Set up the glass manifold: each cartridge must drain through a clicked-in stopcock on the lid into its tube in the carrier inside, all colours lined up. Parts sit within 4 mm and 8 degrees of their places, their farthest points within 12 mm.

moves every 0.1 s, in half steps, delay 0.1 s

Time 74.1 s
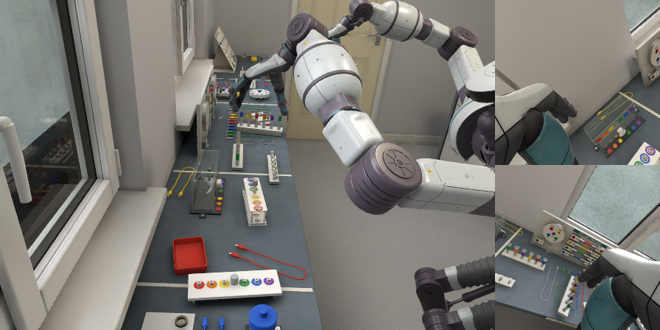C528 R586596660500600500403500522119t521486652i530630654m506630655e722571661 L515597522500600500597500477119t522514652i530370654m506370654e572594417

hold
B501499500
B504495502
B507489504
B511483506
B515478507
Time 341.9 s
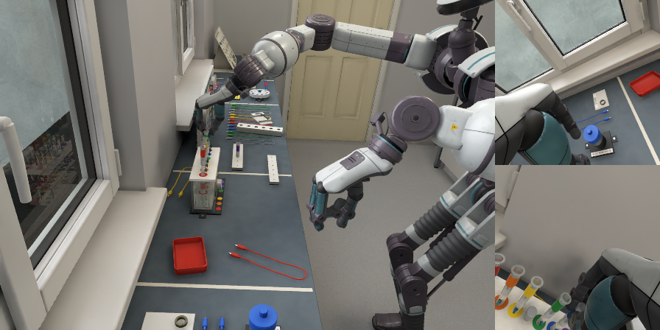C528 R473634561491599507401490508002t521545653i534564654m509570654e574562645 L549616410500600500596500527015t522466653i523417655m509446593e683569380

hold
hold
R498512502
R498504502t500508498i499498499m500495498
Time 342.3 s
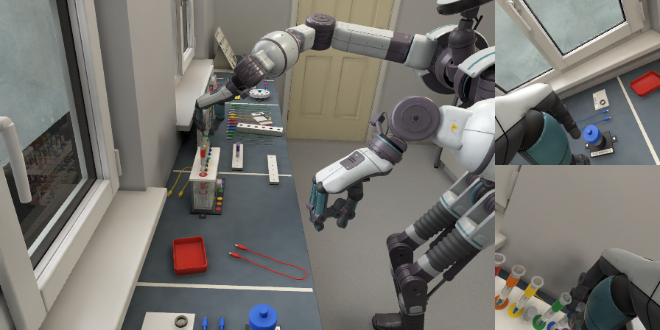C528 R473634560491599507401490508002t521545653i534564654m509570654e574561645 L549616410500600500596500527015t522466653i523417655m509446593e683569380

Rt500503499i500499499m500498499
Rt500499500i500501500m500500499
Rm500501500
Ri500501500
Rt500499500i500502500m500501500
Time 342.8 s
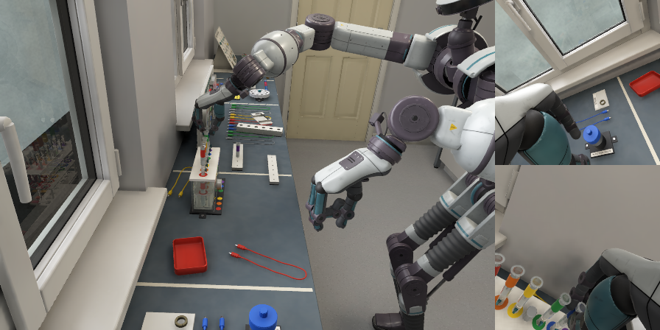C528 R472634561491599507401491508005t521543653i534565654m509571654e574561645 L548616410500600500596500527015t522466653i523417655m509446593e683569380

Rt500497500i500504500m500503500
R500502500t500493500i501511501m500507500
Rt500490500i501517500m500512500
Rt501494500i499513500m500507500
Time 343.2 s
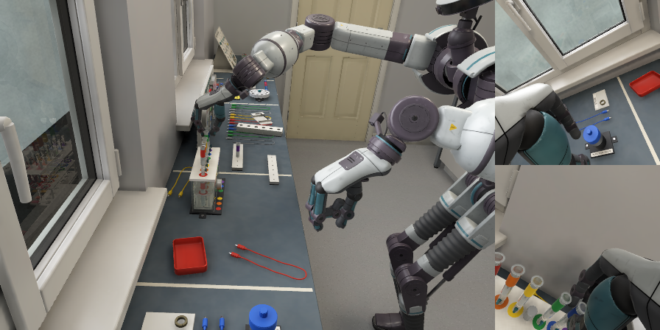C528 R472634561492599507401491508016t521539653i534573654m509577654e574562645 L548616410500600500596500527015t522466653i523417655m509446593e683569380

Rt501498500i499506500
Ri499500501m500499501
R500498500
R500486502
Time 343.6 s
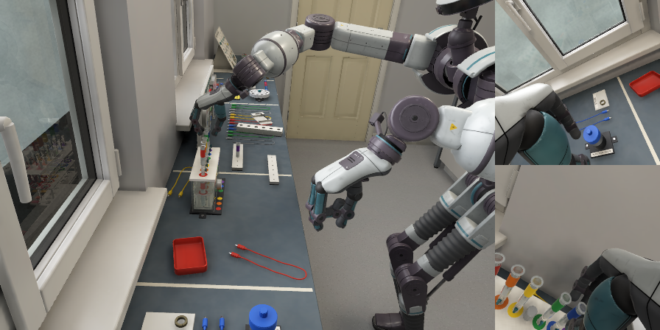C528 R473634561492599507401491508027t521535653i534582655m509582655e574561645 L548616410500600500596500527015t522466653i523417655m509446593e683569380

R500468504t500498500i500501500m500502500e504478504
R500446504i500502500e506470506
R502430508e508462508
R515430529e519462533
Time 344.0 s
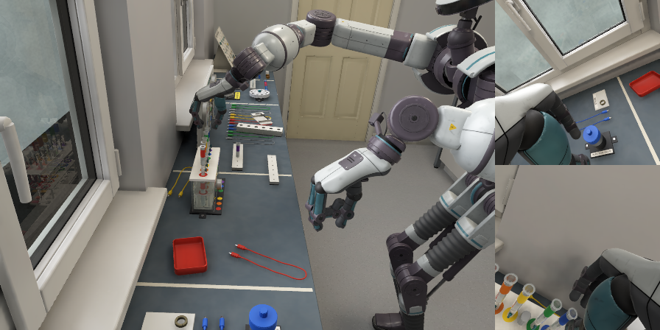C528 R472626561491599507401491508030t521533653i534583655m509583655e574558646 L548616410500600500596500527015t522466653i523417655m509446593e683569380

R528440557e530466559
R539480580e539484580
R542516590498500500500e541504586
R542554588e539526582
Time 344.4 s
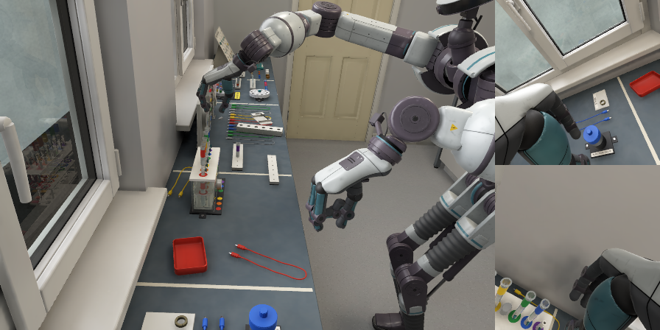C528 R479617574491599507401490508031t521533653i534583655m509584655e580551657 L548616410500600500596500527015t522466653i523417655m509446593e683569380

R537568579e537532573
R533576571e535536563
R533580569e536538561
R535580571500500500500e538538559
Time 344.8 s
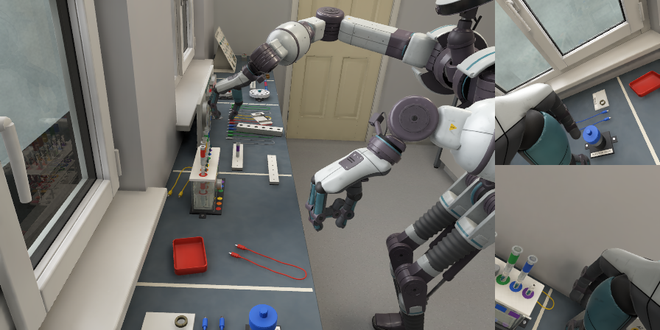C528 R487631590491599506401490508031t521533653i534583655m509584655e588558673 L548616410500600500596500527015t521466653i523417655m509446593e683569380

R535580571e538538555
R535580573e540538552
R533576569500500500500e542536550
R531572563e538534543
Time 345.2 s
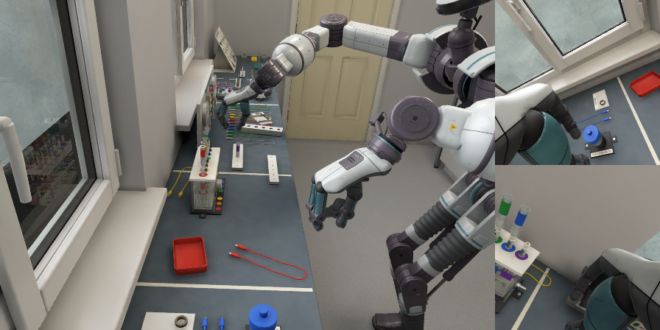C528 R494648605491599506401490508031t521533653i534583655m509584655e597565685 L548616410500600500596500527015t522466653i523417655m509446593e683569380

R526564555e536530539
R522552543e529526531
R517544531500500500500e521522521
R509532520e512514512
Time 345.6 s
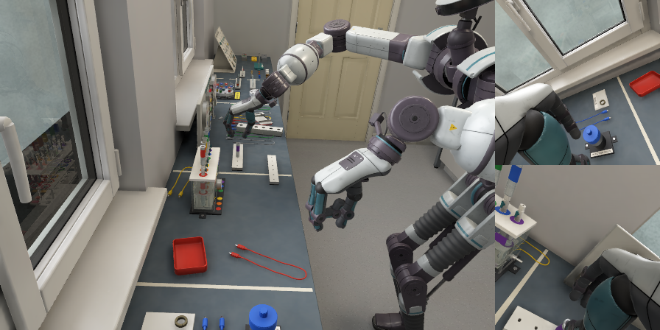C528 R500660616490599506401490508031t521533653i534583655m509584655e604572693 L548616410500600500596500527015t522466653i523417655m509446593e683569380

R502526508e504510504
hold
hold
hold
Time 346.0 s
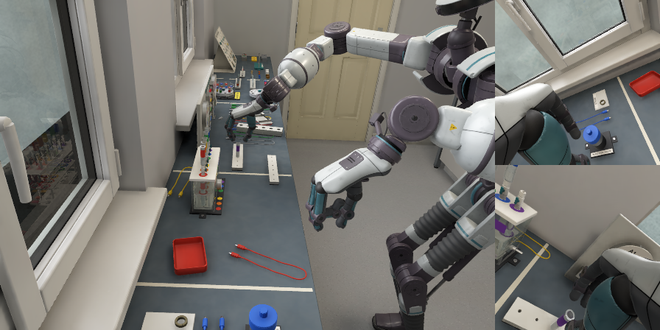C528 R500665618490599506401490508031t521533653i534583655m509584655e605575694 L548616410500600500596500527015t522466653i523417655m509446593e683569380

R500500500
R500504500
R500512500500498500500
R498522500
